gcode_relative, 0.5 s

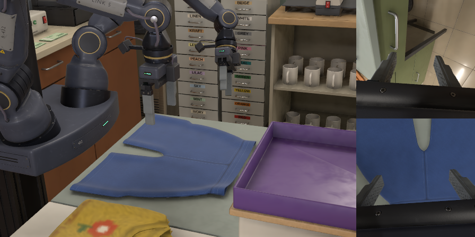R 484 -172 300, 0 0 -100, 0 100 0, 110. L 498 273 192, 18 -55 -81, -4 82 -57, 62. Base. Camera 969 -1169 760, -37 84 -40, 92 39 -4

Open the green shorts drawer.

T1 G91 G1 X0.0 Y0.3 Z0.0
T2 G91 G1 X2.3 Y-41.0 Z-45.0 A-17.5 B-4.3 C3.9 S45.9
